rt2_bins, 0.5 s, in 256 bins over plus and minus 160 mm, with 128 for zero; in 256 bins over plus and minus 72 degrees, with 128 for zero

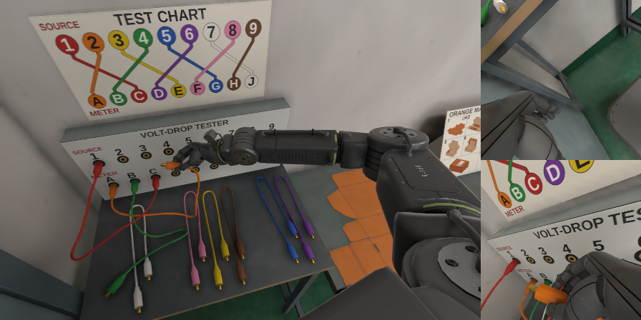R 558 -60 1119, -2 89 -46, 98 -8 -20, 13, tips 13 27 104, 19 54 105, 4 52 104, -9 36 47, -18 35 43. L 123 222 793, -34 7 -94, -94 4 34, 81, tips 13 10 103, 18 -89 104, 3 -90 105, -11 -90 102, -24 -88 86. Base. Head -26 47. Camera 123 -35 1575, 61 -30 -73, -43 -90 0

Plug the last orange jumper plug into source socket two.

0 145 156 144 162 165 108 255 128 128 128 128 128 128 128 128 128 128 128 128 128 128 128 128 128 128 128 128 128 0 128 128 128 128 128 128 128 128 128 128 128 128 128 128 128 128 128 128 128 128
